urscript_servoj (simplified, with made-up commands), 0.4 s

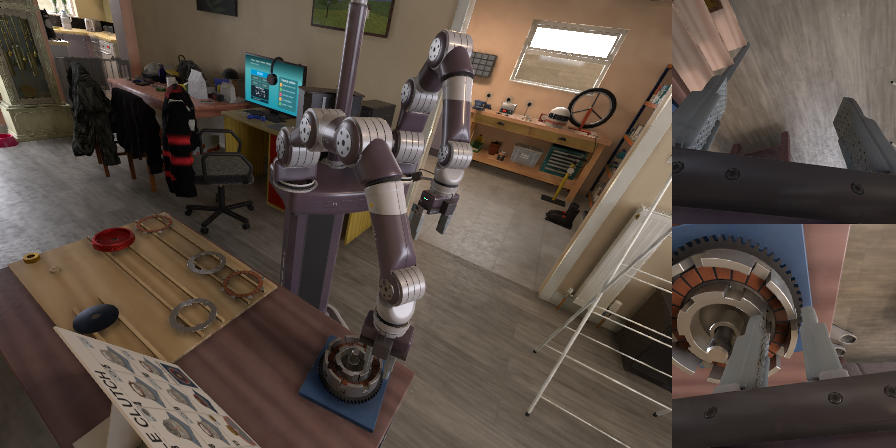R joints -1 57 11 73 0 36 51, 560 -177 88, 4 0 -100, 77 64 3, 30. L joints -16 2 26 120 0 32 17, 333 109 238, 0 0 -100, 0 100 0, 94. Torso joints 790. Base. Camera 841 -518 665, -73 46 -51, 45 88 15
right: servoj([-0.0229, 1.0023, 0.1971, 1.2746, 0.0060, 0.6250, 0.8985])
right: rq_move(173)
left: servoj([-0.2879, 0.0353, 0.4607, 2.0945, -0.0022, 0.5515, 0.2897])
left: rq_move(0)
set_torso([0.790])
set_base([0.000, 0.000, 0.0000])

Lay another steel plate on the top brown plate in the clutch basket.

right: servoj([-0.0209, 0.9444, 0.1939, 1.3094, 0.0061, 0.6513, 0.8967])
left: servoj([-0.2881, 0.0344, 0.4608, 2.0954, -0.0022, 0.5510, 0.2899])
set_base([0.000, 0.000, 0.0001])
